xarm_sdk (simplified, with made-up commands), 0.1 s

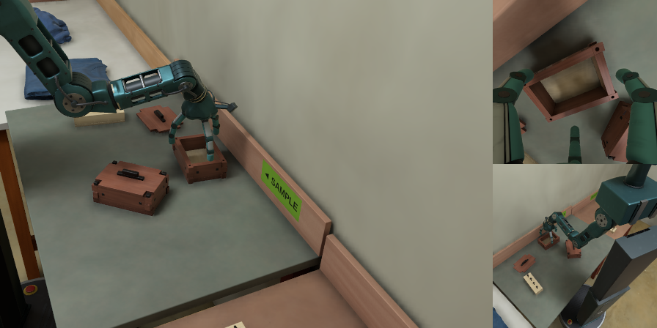R 523 155 89, 2 0 -100, -58 -81 -2, 142, tips 0 -79 152, 69 40 153, -69 40 153. Base. Camera 560 -1072 860, 7 82 -56, 100 -4 7
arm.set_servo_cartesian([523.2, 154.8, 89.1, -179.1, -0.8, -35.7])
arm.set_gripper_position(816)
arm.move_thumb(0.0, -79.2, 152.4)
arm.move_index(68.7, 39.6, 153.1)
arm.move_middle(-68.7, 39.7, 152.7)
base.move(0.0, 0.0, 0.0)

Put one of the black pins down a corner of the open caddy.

arm.set_servo_cartesian([507.9, 167.6, 96.1, -178.2, -3.1, -20.3])
arm.set_gripper_position(706)
arm.move_thumb(0.0, -69.2, 152.4)
arm.move_index(59.7, 34.7, 152.1)
arm.move_middle(-58.7, 33.6, 152.7)
